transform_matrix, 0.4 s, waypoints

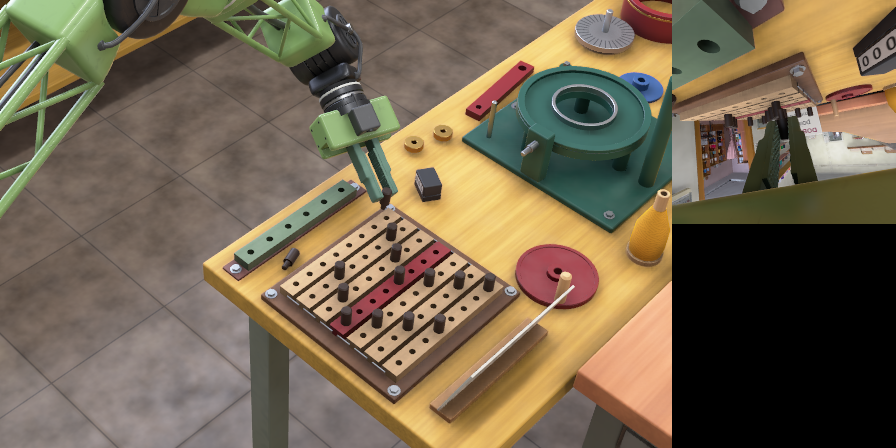R 954 -90 62, -26 -82 -52, 96 -27 -5, 13. Camera 75 -783 1134, 53 47 -71, 69 -72 4
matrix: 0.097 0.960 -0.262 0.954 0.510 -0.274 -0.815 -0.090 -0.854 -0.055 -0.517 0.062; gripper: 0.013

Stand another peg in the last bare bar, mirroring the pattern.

matrix: 0.112 0.966 -0.234 0.957 0.428 -0.260 -0.866 -0.093 -0.897 -0.003 -0.442 0.063; gripper: 0.000
